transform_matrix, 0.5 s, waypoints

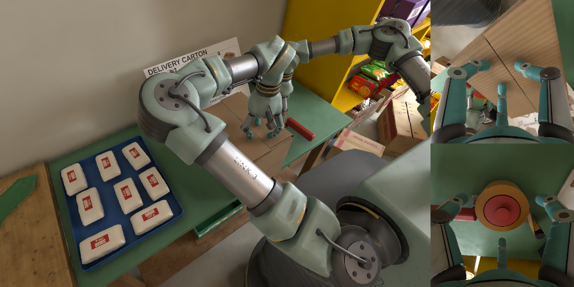R 566 -133 74, 1 0 -100, 96 -29 1, 125, tips 0 -71 147, 61 35 147, -61 35 146. L 399 96 219, 0 0 -100, -4 100 0, 50, tips 0 33 147, 29 -16 147, -29 -17 147. Base. Camera 55 432 733, 55 -30 -78, -49 -87 -2
right matrix: 0.291 0.957 0.007 0.566 0.957 -0.291 0.000 -0.133 0.002 0.007 -1.000 0.074; gripper: 0.125; thumb: 0.000 -0.071 0.147; index: 0.061 0.035 0.147; middle: -0.061 0.035 0.146
left matrix: -0.999 -0.038 -0.001 0.399 -0.038 0.999 0.000 0.096 0.001 0.000 -1.000 0.219; gripper: 0.050; thumb: 0.000 0.033 0.147; index: 0.029 -0.016 0.147; middle: -0.029 -0.017 0.147
base: 0.000 0.000 0.000

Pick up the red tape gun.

right matrix: 0.727 0.687 0.003 0.516 0.687 -0.727 -0.001 -0.149 0.002 0.003 -1.000 0.112; gripper: 0.126; thumb: 0.000 -0.072 0.147; index: 0.061 0.036 0.147
left matrix: -0.999 -0.037 -0.001 0.399 -0.037 0.999 0.003 0.097 0.001 0.003 -1.000 0.215; thumb: 0.000 0.034 0.147; index: 0.029 -0.016 0.146; middle: -0.028 -0.016 0.147
